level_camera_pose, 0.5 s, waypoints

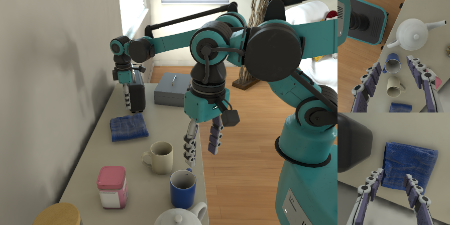R -188 558 955, 0 100 0, 20 0 -98, 48. L 76 390 435, 0 100 0, -80 0 -59, 59. Camera 677, 0 54 84, 100 1 0
R453639489500600500520500402048 L519597359500600500420500441059

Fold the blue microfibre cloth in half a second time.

R473618473500600500513500401060
